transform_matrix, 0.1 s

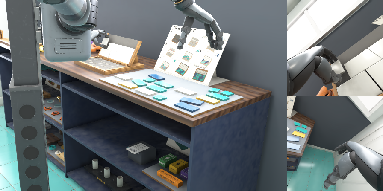R 431 -386 334, 0 -1 -100, 100 0 0, 96, tips 17 -13 122, 29 106 123, 6 107 125, -18 107 121. L 343 833 137, 79 36 -50, -45 -21 -87, 46, tips 16 -15 123, 26 -77 125, 6 -76 125, -14 -43 56. Base. Camera -33 -1364 528, 27 91 -33, 96 -28 3
right matrix: 0.000 1.000 0.000 0.431 1.000 0.000 -0.010 -0.386 -0.010 0.000 -1.000 0.334; gripper: 0.096; thumb: 0.017 -0.013 0.122; index: 0.029 0.106 0.123; middle: 0.006 0.107 0.125; ring: -0.018 0.107 0.121
left matrix: 0.418 -0.454 0.787 0.343 -0.908 -0.213 0.360 0.833 0.004 -0.865 -0.502 0.137; gripper: 0.046; thumb: 0.016 -0.015 0.123; index: 0.026 -0.077 0.125; middle: 0.006 -0.076 0.125; ring: -0.014 -0.043 0.056
base: 0.000 0.000 0.000

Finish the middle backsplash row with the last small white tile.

right matrix: 0.000 1.000 0.000 0.431 1.000 0.000 -0.010 -0.387 -0.010 0.000 -1.000 0.333
left matrix: 0.424 -0.455 0.783 0.344 -0.906 -0.215 0.365 0.834 0.002 -0.864 -0.503 0.136; gripper: 0.031; thumb: 0.018 -0.026 0.123; index: 0.026 -0.074 0.125; middle: 0.006 -0.070 0.123; ring: -0.013 -0.043 0.056
